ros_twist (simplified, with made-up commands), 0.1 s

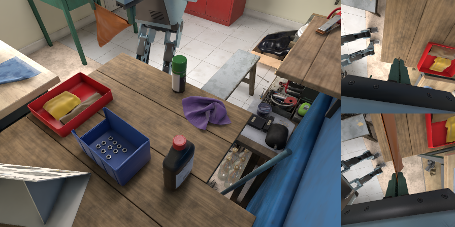R 423 -77 295, 3 11 -99, 96 -27 0, 3. L 483 145 295, -2 -11 -99, 96 -26 1, 2. Base. Camera 1273 636 750, -61 -25 -75, -37 93 -1

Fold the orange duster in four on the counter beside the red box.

right_twist: {linear: {x: -0.003, y: -0.008, z: 0.000}, angular: {x: 0.00, y: 0.00, z: 0.00}}
right_gripper: {position: 0.006}
left_twist: {linear: {x: 0.000, y: 0.000, z: 0.000}, angular: {x: 0.00, y: 0.00, z: 0.00}}
left_gripper: {position: 0.001}
cmd_vel: {linear: {x: 0.000, y: 0.000}, angular: {z: 0.00}}
